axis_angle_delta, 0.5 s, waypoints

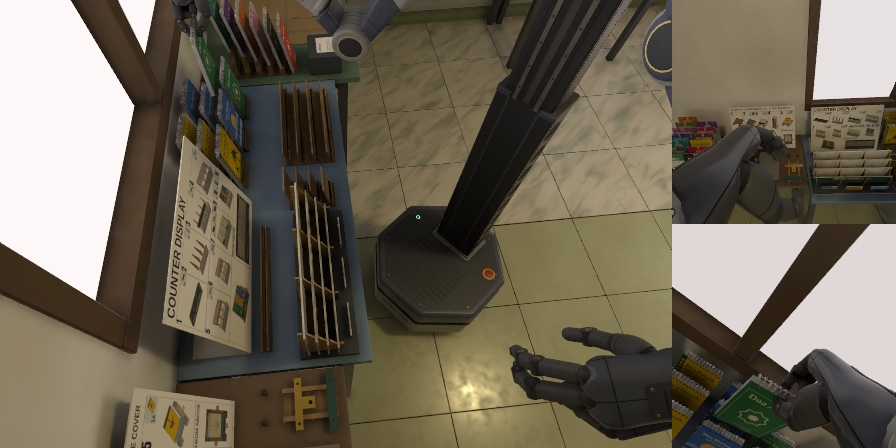R 424 -619 1159, 13 -10 -99, 77 -61 17, 0, tips 16 38 124, 17 56 124, 7 45 63, -10 43 56, -22 41 51. L 532 307 1286, -13 -55 -83, -93 35 -9, 57, tips 15 -11 124, 24 -82 125, 6 -83 125, -10 -40 66, -22 -39 60. Base. Camera 768 221 1750, -33 -36 -87, -72 69 -1

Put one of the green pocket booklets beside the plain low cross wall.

right position: 5.0 19.2 -0.9; rotation: 0.86 0.41 0.31 0.5; thumb: 0.3 2.0 -0.8; index: 0.1 -1.6 -0.7; ring: 0.0 0.0 0.0; little: 0.0 0.0 0.0
left position: 0.0 0.0 0.0; rotation: -0.91 -0.40 0.09 0.1; gripper: 5.7; thumb: 0.0 0.0 0.0; middle: 0.0 0.0 0.0; little: 0.0 0.0 0.0
base: 0.0 0.0 0.0
